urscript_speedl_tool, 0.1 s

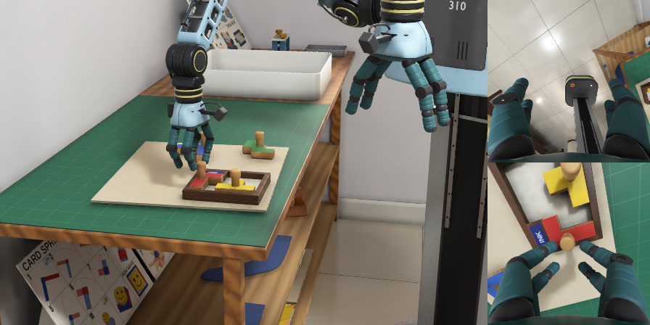R -121 549 1520, 1 100 -2, -50 -1 -87, 31, tips 19 -24 131, 19 23 131, -19 23 131, -19 -22 131. L 218 304 1038, 0 100 0, -72 0 69, 112, tips 19 66 131, 19 -66 131, -19 -66 131, -19 66 131. Base. Camera 624, 0 34 94, 100 1 0

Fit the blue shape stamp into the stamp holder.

speedl(in_tool([-0.011, -0.029, -0.111, 0.00, -0.04, 0.00]), a=5) # right
rq_move(179) # right
set_thumb([0.000, 0.000, 0.000]) # right
set_index([0.000, 0.000, 0.000]) # right
set_middle([0.000, 0.000, 0.000]) # right
set_ring([0.000, 0.000, 0.000]) # right
speedl(in_tool([0.000, 0.000, 0.000, 0.00, 0.00, 0.00]), a=5) # left
rq_move(0) # left
set_thumb([0.000, 0.000, 0.000]) # left
set_index([0.000, 0.000, 0.000]) # left
set_middle([0.000, 0.000, 0.000]) # left
set_ring([0.000, 0.000, 0.000]) # left
set_base([0.000, 0.000, 0.00])
